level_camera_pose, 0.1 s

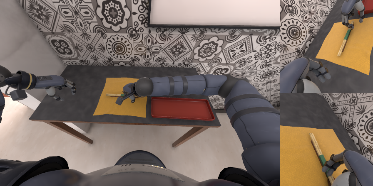R -55 487 322, 1 100 1, -58 0 81, 29, tips 16 28 123, 23 72 125, 7 71 124, -10 40 65, -21 39 58. L -353 404 288, 0 100 0, -65 0 -76, 38, tips 15 -20 124, 23 -73 125, 6 -75 125, -10 -40 66, -21 -39 59. Base. Head 3 53. Camera 544, 0 80 60, 100 0 0
R486622331501600501442500581029t500500500i500500500m500500500r500500500l500500500 L412601322500600500435500424038t500500500i500500500m500500500r500500500l500500500 B500500500 E500500

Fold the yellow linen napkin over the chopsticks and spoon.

R489621327500600500430500571042t500491501i501503500m500504501r500500502l500500501 L417605321500600500423500436038t500502500i501497500m501499500r500500501
